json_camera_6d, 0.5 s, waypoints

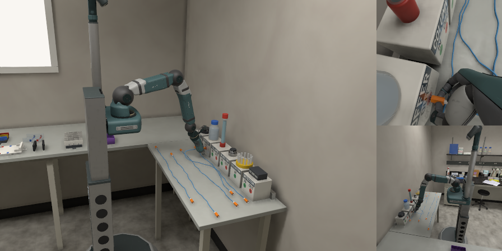R 107 166 2088, 31 26 92, 14 94 -32, 1, tips 16 35 106, 18 56 109, 6 45 63. Camera 897, 4 -94 -34
{"arm": {"position": [0.107, 0.166, 2.088], "rotation": [0.942, -0.222, -0.251, 0.137, 0.939, -0.316], "gripper": 0.001, "thumb": [0.016, 0.035, 0.106], "index": [0.018, 0.056, 0.109], "middle": [0.006, 0.045, 0.063]}}

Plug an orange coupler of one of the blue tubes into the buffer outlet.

{"arm": {"position": [0.109, 0.165, 2.090], "rotation": [0.942, -0.222, -0.251, 0.137, 0.938, -0.317], "gripper": 0.018, "thumb": [0.017, 0.025, 0.106], "index": [0.017, 0.069, 0.107], "middle": [0.006, 0.044, 0.075]}}
